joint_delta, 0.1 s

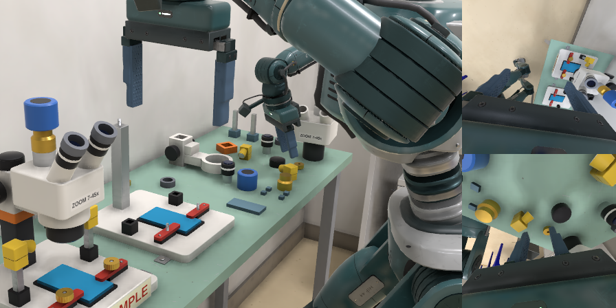R joints 89 92 -116 133 -102 86 15, 215 -378 44, -27 -10 -96, 47 -88 -4, 41. L joints 151 76 -118 113 -64 112 -71, 329 366 351, 1 -1 -100, 94 -35 1, 110. Torso joints 361. Base. Camera 175 1018 541, 12 -93 -35, -99 -15 4

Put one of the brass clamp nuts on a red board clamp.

R476516489480470501497500
